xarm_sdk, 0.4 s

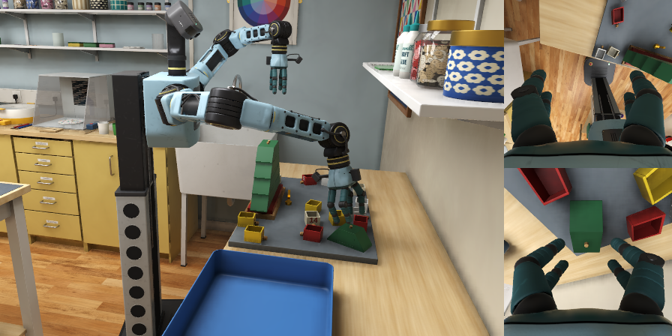R 567 -440 976, 23 -21 -95, 67 74 0, 63, tips 18 -40 131, 19 39 131, -19 39 131, -19 -39 130. L 423 162 1246, 0 0 -100, 0 -100 0, 112, tips 19 66 131, 19 -66 131, -19 -66 131, -19 66 131. Base. Camera 242 -1441 1417, 5 95 -30, 100 -5 2
right.set_servo_cartesian([567.4, -440.0, 975.7, 179.9, 18.4, 137.7])
right.set_gripper_position(476)
right.move_thumb(18.1, -39.5, 131.0)
right.move_index(18.6, 39.3, 130.6)
right.move_middle(-18.6, 39.2, 130.9)
right.move_ring(-18.6, -39.3, 130.5)
left.set_servo_cartesian([423.5, 162.3, 1246.4, 180.0, 0.1, 0.1])
left.set_gripper_position(850)
left.move_thumb(18.6, 66.1, 131.0)
left.move_index(18.6, -66.1, 131.0)
left.move_middle(-18.6, -66.1, 131.0)
left.move_ring(-18.6, 66.1, 131.0)
base.move(0.0, 0.0, 0.0)

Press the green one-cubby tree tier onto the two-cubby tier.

right.set_servo_cartesian([566.7, -440.5, 972.4, 180.0, 18.1, 137.7])
right.set_gripper_position(475)
right.move_thumb(18.1, -39.5, 130.6)
right.move_index(18.6, 39.0, 130.6)
right.move_middle(-18.6, 39.1, 130.9)
right.move_ring(-18.6, -39.5, 130.5)
left.set_servo_cartesian([423.9, 162.6, 1246.2, 179.9, 0.1, 0.0])
base.move(0.1, 0.1, 0.0)
